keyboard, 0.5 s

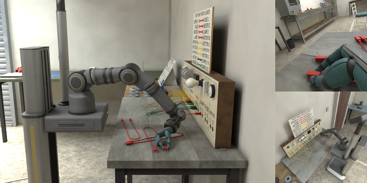R 119 490 1139, 14 53 -84, -99 0 -16, 2, tips 13 28 105, 13 49 106, 5 36 62. Base. Camera 499, 0 21 98, 100 0 0

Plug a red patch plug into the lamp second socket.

> x2 thumb 4 26 -15 index 5 -23 -15 middle 0 0 -4
